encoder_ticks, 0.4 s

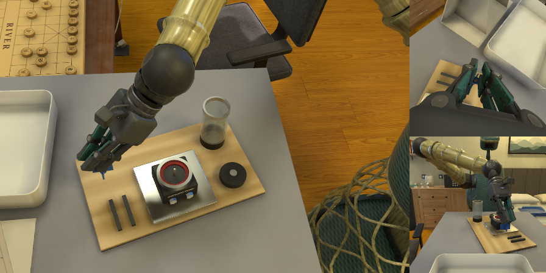R joints 126 34 56 103 -100 -48 -119, 876 -84 130, 63 15 -76, 25 -97 1, 12. Torso joints 476. Camera 808 364 813, -17 -55 -81, -98 21 7
3477,2435,2688,3221,913,1503,690,12,476

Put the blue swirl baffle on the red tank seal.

3528,2482,2705,3334,922,1492,680,0,475
